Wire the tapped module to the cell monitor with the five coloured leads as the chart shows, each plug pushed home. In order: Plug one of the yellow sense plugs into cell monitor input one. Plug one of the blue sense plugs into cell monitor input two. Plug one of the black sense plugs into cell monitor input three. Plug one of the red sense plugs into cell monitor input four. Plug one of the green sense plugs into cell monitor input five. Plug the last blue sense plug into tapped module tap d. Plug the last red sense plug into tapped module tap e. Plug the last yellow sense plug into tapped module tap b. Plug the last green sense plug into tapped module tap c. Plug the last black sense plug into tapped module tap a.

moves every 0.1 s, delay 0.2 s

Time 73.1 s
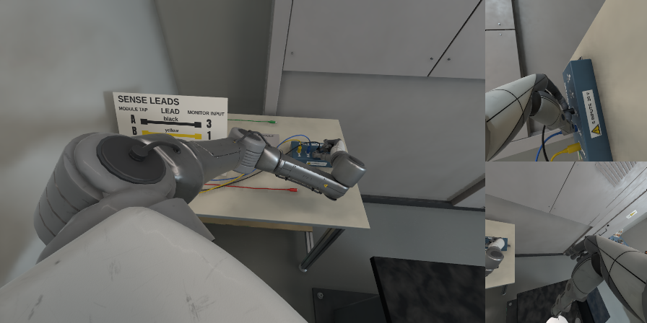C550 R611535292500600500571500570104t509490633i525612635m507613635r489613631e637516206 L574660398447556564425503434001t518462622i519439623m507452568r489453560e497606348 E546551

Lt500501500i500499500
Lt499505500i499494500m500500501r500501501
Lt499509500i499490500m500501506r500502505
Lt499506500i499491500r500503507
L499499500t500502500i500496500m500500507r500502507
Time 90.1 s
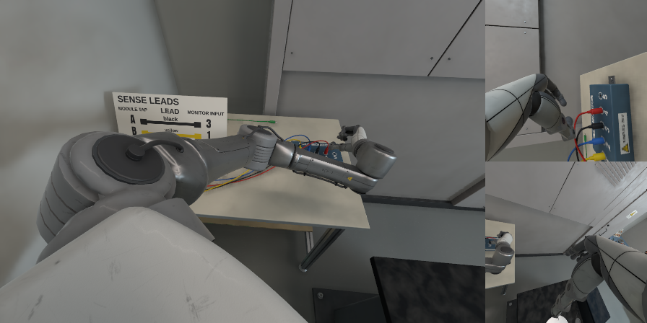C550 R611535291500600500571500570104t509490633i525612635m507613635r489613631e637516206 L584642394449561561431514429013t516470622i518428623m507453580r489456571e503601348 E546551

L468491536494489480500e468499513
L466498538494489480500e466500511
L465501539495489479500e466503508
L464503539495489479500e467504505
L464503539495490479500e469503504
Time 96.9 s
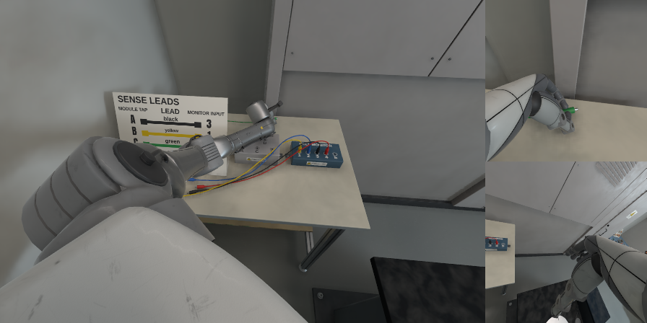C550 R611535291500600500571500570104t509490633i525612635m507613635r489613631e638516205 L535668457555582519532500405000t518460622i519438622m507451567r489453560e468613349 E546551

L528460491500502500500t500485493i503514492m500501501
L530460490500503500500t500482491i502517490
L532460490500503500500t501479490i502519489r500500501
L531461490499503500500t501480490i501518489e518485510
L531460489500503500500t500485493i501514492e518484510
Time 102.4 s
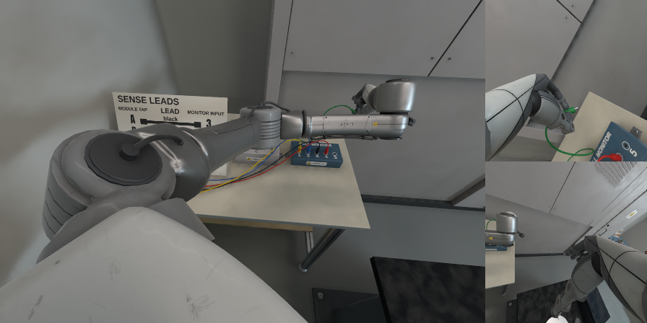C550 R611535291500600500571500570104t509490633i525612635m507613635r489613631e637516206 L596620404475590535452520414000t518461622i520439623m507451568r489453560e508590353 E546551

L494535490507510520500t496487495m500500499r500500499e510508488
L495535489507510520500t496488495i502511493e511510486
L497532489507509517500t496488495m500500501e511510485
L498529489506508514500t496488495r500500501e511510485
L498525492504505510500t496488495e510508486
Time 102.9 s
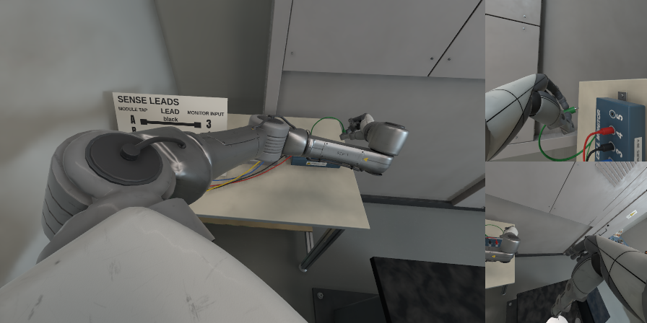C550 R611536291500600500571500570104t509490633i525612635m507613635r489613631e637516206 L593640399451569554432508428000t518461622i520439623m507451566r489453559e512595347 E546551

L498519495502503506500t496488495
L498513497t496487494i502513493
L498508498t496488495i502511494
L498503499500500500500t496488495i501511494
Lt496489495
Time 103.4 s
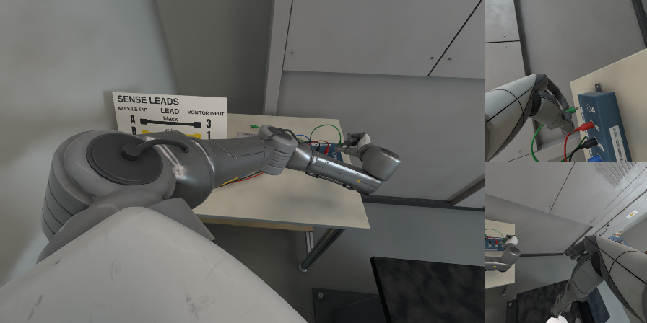C550 R611535291500600500571500570104t509490633i525612635m507613635r489613631e637516206 L592651396445555563425500434000t518460622i520439623m507451567r489453560e515599341 E546551

Lt496489496
Lt496488495
Lt496488495
Lt495488495
L498500500t495488495
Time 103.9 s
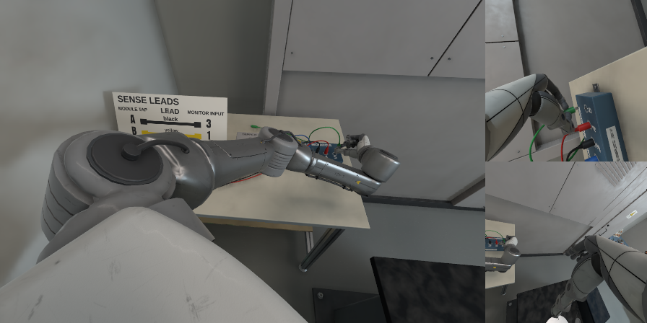C550 R611535291500600500571500570104t509490633i525612635m507613635r489613631e637516206 L592653396445555563425500434000t518461622i519439622m507451567r489453560e516599341 E546551

L497500500t495488495
Lt495488495
L498499500t495488495
Lt495488495
Lt495488495
Lt495488495
L498501500502500502500t495488495
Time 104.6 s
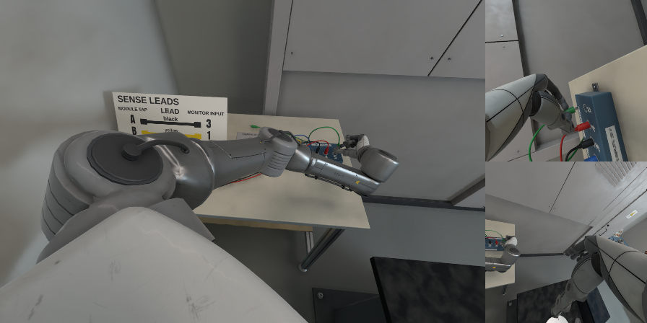C550 R611535291500600500571500570104t509490633i525612635m507613635r489613631e637516206 L592653396445555563425500434000t518461622i519439622m507451567r489453560e515599341 E546551

L497504500504500504500t495488495
L497506500504501505500t495488495
L497506500504501505500t495488495
L498505499t495488495
L498504499t495488495
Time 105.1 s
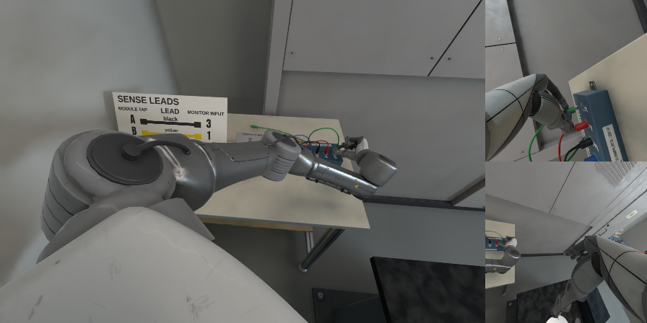C550 R611535291500600500571500570104t509490633i525612635m507613635r489613631e637516206 L591655397442549566424499434000t518461622i519439622m507451567r489453560e517600339 E546551

L499504499t495488495
L499504498t495488495
L499504498t495488495
L499506499t495487495i502513493
L499507499t496484493i503515491
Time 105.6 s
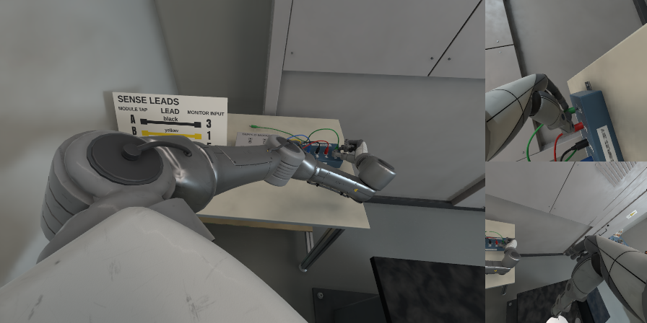C550 R611535291500600500571500570104t509490633i525612635m507613635r489613631e637516206 L591658397442547566424499435000t518461622i519439622m507451567r489453560e519601336 E546551

L498508500t496481492i504518489
L497509500t497478490i504520487
L497509500t497476489i503521486
Lt498473487i505524483
L498502500t498473487
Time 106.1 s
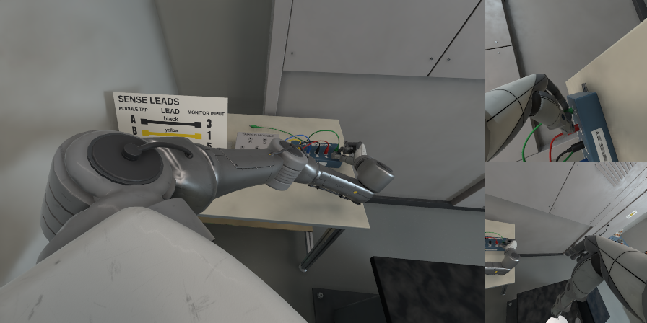C550 R611535292500600500571500570104t509490633i525612635m507613635r489613631e637516206 L592660397442547567424499435000t518461622i520439622m507451567r489453560e521602334 E546551

L498500500t498473487
L498499500t498473487
Lt498473487
Lt498473487
Lt498473487
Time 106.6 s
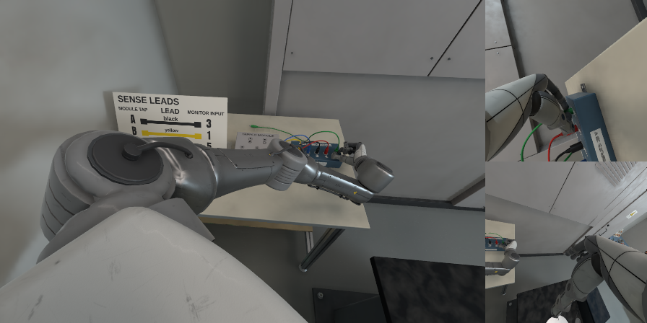C550 R611535292500600500571500570104t509490633i525612635m507613635r489613631e637516206 L592660396442547566424498435000t518461622i520440622m507451567r489453560e521603333 E546551

Lt498473487
Lt498481491i503517489
Lt499494498i501505497
Lt500501500i500499500
hold
Lt500501500i500499500
Lt500501500i500499500
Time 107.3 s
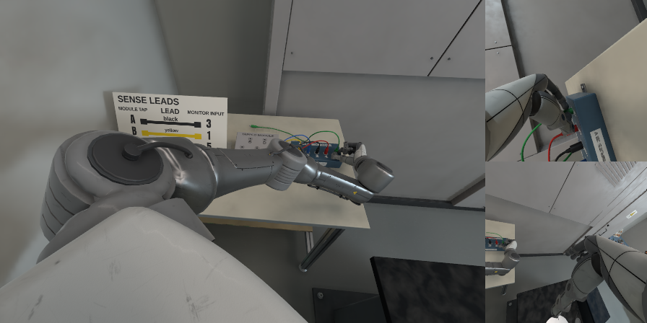C550 R611535291500600500571500570104t509490633i525612635m507613635r489613631e637516206 L592660396442547566424498435001t518462622i520438622m507451567r489453560e520603333 E546551

Lt499504500i499496500
Lt499508500i499492501m500501504r500502504
Li499493501m500502508r500501505
Li499495501m500502508r500501506
Lt500501500m500501507r500501506
Lm500500505r500501505
L498498499r500501504
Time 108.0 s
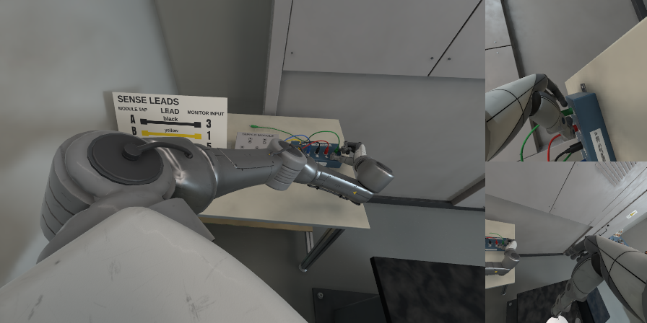C550 R611535291500600500571500570104t509490633i525612635m507613635r489613631e637516206 L591661396442547566424498435013t516470622i519430623m507453575r489454565e520603333 E546551

L499497498r500501502
L501496496
L505493492m499500501
L508490489
L511485486
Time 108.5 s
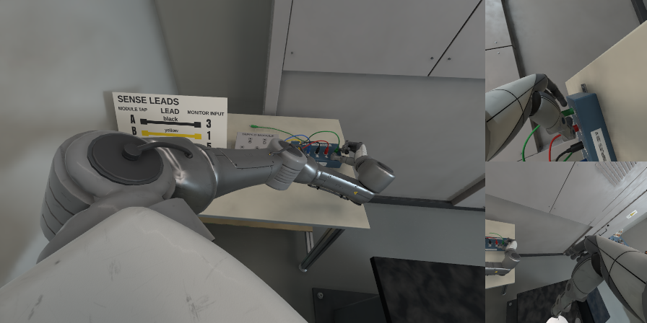C550 R611535291500600500571500570104t509490633i525612635m507613635r489613631e637516206 L592660396442547566424498435013t516470622i518429624m507453579r489456571e521602333 E546551

L512478483
L513471482
L512464484
L508459486500501499500e506483510
L504455489500501498500
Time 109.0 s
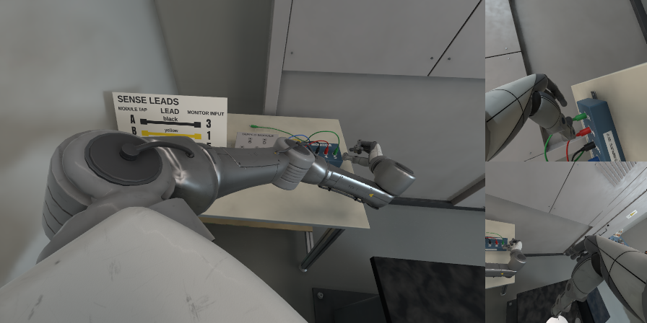C550 R611535291500600500571500570104t509490633i525612635m507613635r489613631e637516206 L598652389442547566424499435013t516470622i518429624m506453580r489456571e524599332 E546551

L497453494500501497500
L491451498500501494500
L486450501500502492500
L482450503499503491500e477486528
L480449504499503491500e476484527
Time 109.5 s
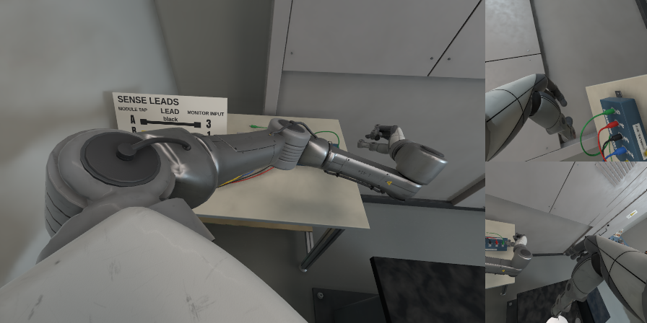C550 R611536291500600500571500570104t509490633i525612635m507613635r489613631e637516206 L601626383447551568422503437013t516470622i518429624m506453580r489456571e520592343 E546551

L479449505500503491500e478486523
L480449505500502491500e479486520
L480450505500502490500e481485518
L480449504500503490500e481485517
L480449504499503491500e482485515
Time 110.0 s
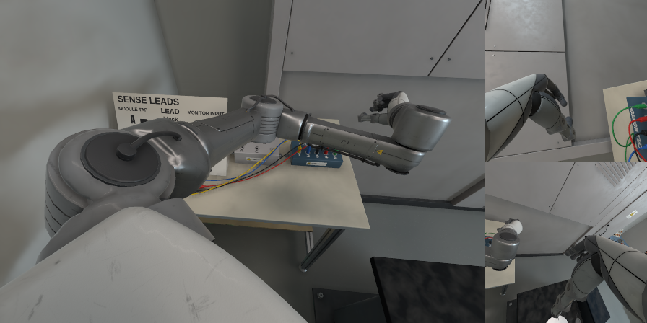C550 R611536291500600500571500570104t509490633i525612635m507613635r489613631e637516206 L592599384462560570420517443013t516470622i518429624m506453580r489456571e507584357 E546551

L480450504499503491500e483483514
L480450504500503490500
L480450504500503490500
L481450504499503490500
L481450504499503490500
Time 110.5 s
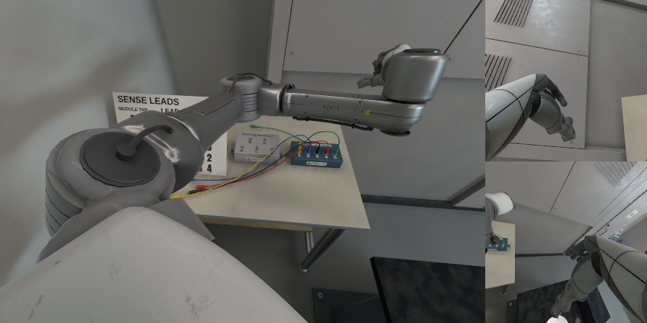C550 R611536291500600500571500570104t509490633i525612635m507613635r489613631e637516206 L582572387480567572421532448013t516470622i518429624m506453580r489456571e495576365 E546551

L481451503500503491500e487482509
L483455502500503492500e488482508
L485463502500502493500e492486505
L489473502500501494500e495491503
L493483501500501496500
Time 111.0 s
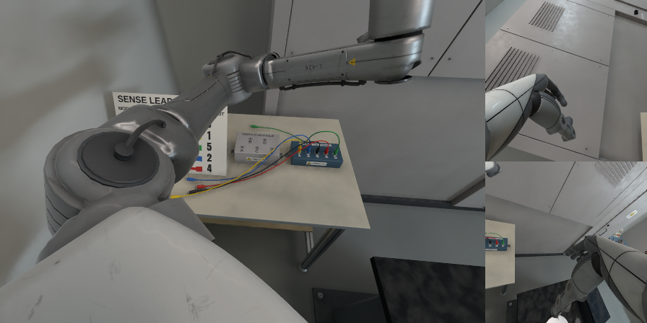C550 R611535291500600500571500570104t509490633i525612635m507613635r489613631e637516206 L574546389496570572424545452013t516470622i518429624m506453580r489456571e488567370 E546551

hold
L499498499
hold
hold
hold
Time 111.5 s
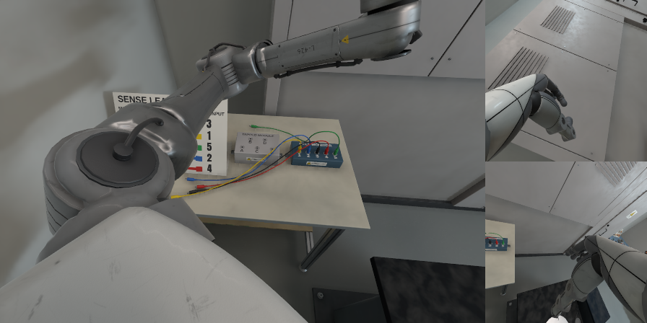C550 R611535291500600500571500570104t509490633i525612635m507613635r489613631e637516206 L571538390502570571427549453013t516470622i518429624m506453580r489456571e485564371 E546551

hold
hold
L500499498
hold
L499499499
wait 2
B501501504
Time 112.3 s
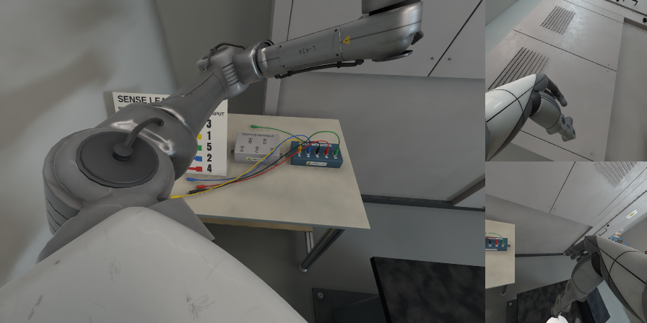C550 R611535291500600500571500570104t509490633i525612635m507613635r489613631e637516206 L571538389502570572427549453013t516470622i518429624m506453580r489456571e486564371 E546551

B504505515
B509511528
B513516541
B516520553
B519523563
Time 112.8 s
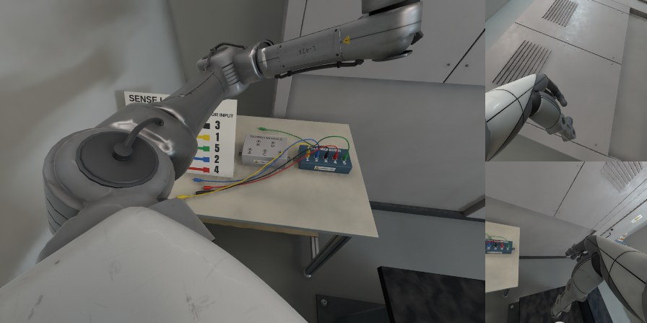C550 R611535292500600500571500570104t509490633i525612635m507613635r489613631e637516204 L571537390502569572426550454013t516470622i518429624m506453580r489456571e488564372 E546551

B520525569
B520527571
B521527571
B520525568
B518523562
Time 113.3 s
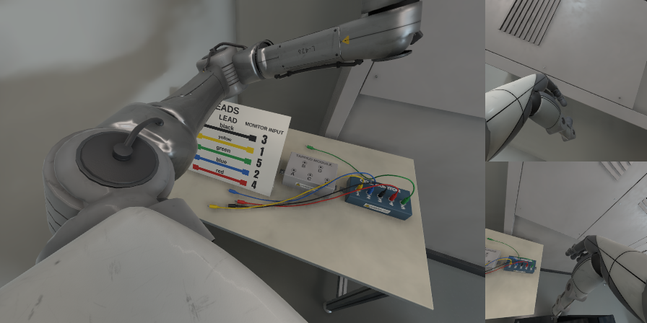C550 R611536291500600500571500570104t509490633i525612635m507613635r489613631e636516199 L571538389502570572427549453013t516470622i518429624m506453580r489456571e489564369 E546551

B515520552
B512515541
B509510529
B505505514
hold
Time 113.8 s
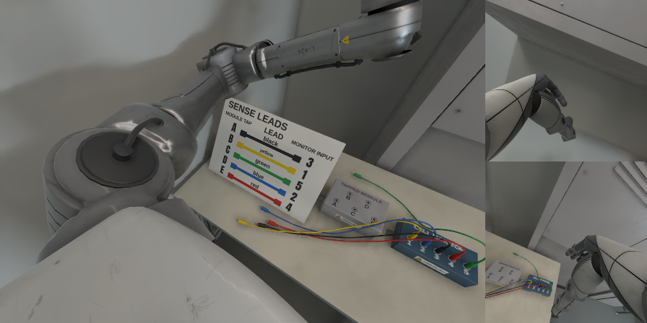C551 R611535291500600499571500570104t509490633i525612635m507613635r489613631e637516202 L571538389502570571427549453013t516470622i518429624m506453580r489456571e488564369 E546551

hold
hold
hold
hold
E497501
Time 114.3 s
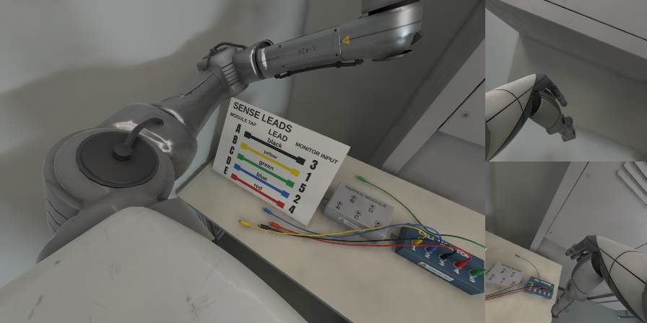C550 R611535291500600500571500570104t509490633i525612635m507613635r489613631e637516206 L571537389502570572427549454013t516470622i518429624m506453580r489456571e485564372 E546551

E479503
E448507
E414512
E386516
L499499499 E370519
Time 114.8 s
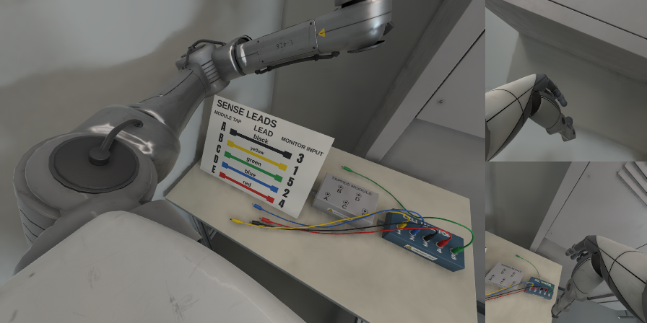C551 R603535305500600500562500579104t509490633i525612635m507613635r489613631e639515224 L550537398493570571433549445013t516470622i518429624m506453580r489456571e468564369 E538552

E370519
E384516
E413512
E449507
hold
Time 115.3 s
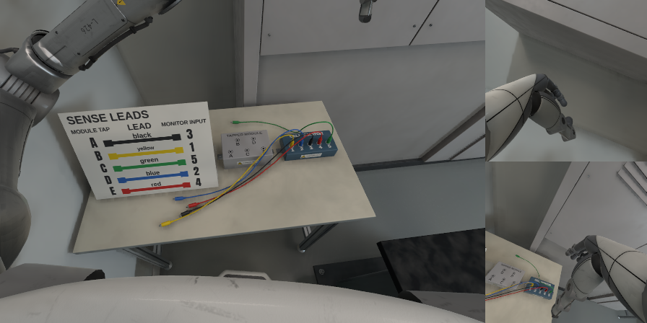C557 R535533355500600500500500600104t509490633i525612635m507613635r489613631e615514313 L437536395450570551482549415013t516470622i518429624m506453580r489456571e390562322 E500557

hold
hold
hold
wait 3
Ri498500500m499491500r500498500
Ri496500500m499468493r499474500
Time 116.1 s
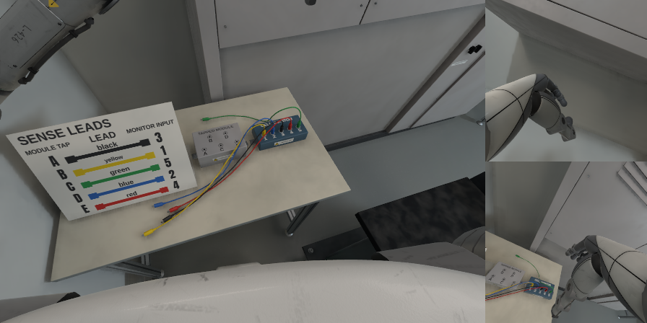C558 R520533359500600500488500599104t509490633i525612635m507613635r489613631e604514328 L418535387444570545492549413013t516470622i518429624m506453580r489456571e380562308 E493558

Ri493500500m499444471r499442481
Ri494500500m501451453r500439454
Rm503473457r501465447
Rm502492477r501489467
Rm500498492r501498488
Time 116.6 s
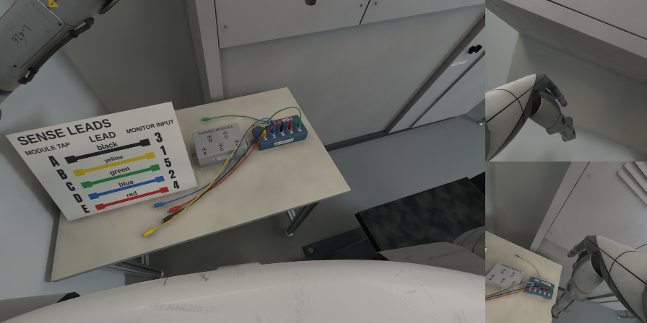C558 R520533359500600500488500599077t509490633i518612635m505555605r488553609e604513328 L418535387444570545492549413013t516470622i518429624m506453580r489456571e380562308 E493558

Rm500499497r501500494
hold
hold
Rr500500499
hold
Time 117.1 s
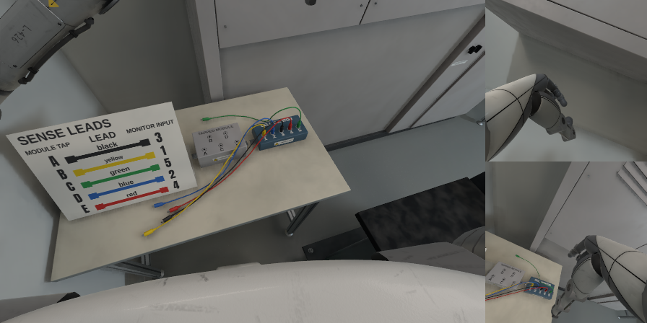C558 R520533359500600500488500599073t509490633i517612634m507547580r489544572e604513328 L418535387444570545492549413013t516470622i518429624m506453580r489456571e380562308 E493558

hold
R499500498500500501500
R496503497499501503500
R492507497497502505500
R488510496496503507500e499506503
R483514494494503510500e499507503
R479517491492505513500e500511504
